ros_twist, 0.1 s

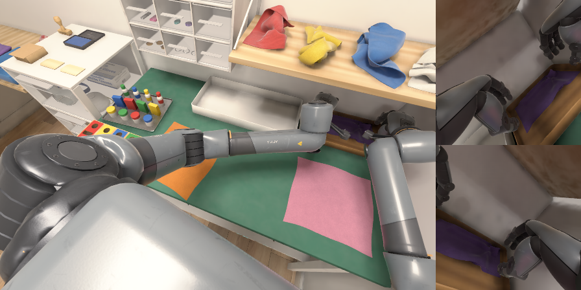R 737 -222 110, 41 0 -91, 91 -1 41, 40, tips 17 19 124, 26 75 125, 6 75 125, -15 75 121. L 704 -38 110, 39 -4 -92, -92 7 -39, 39, tips 16 -19 123, 26 -75 124, 6 -75 125, -15 -75 121. Base. Camera 116 37 610, 47 29 -83, 52 -85 0

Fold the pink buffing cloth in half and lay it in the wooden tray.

right_twist: {linear: {x: 0.000, y: 0.000, z: 0.000}, angular: {x: 0.00, y: 0.00, z: 0.00}}
right_gripper: {position: 0.040}
right_thumb: {thumb_x: 0.000, thumb_y: 0.000, thumb_z: 0.000}
right_index: {index_x: 0.000, index_y: 0.000, index_z: 0.000}
right_middle: {middle_x: 0.000, middle_y: 0.000, middle_z: 0.000}
right_ring: {ring_x: 0.000, ring_y: 0.000, ring_z: 0.000}
left_twist: {linear: {x: 0.000, y: 0.000, z: 0.000}, angular: {x: 0.00, y: 0.00, z: 0.00}}
left_gripper: {position: 0.039}
left_thumb: {thumb_x: 0.000, thumb_y: 0.000, thumb_z: 0.000}
left_index: {index_x: 0.000, index_y: 0.000, index_z: 0.000}
left_middle: {middle_x: 0.000, middle_y: 0.000, middle_z: 0.000}
left_ring: {ring_x: 0.000, ring_y: 0.000, ring_z: 0.000}
cmd_vel: {linear: {x: -0.256, y: 0.000}, angular: {z: 0.03}}
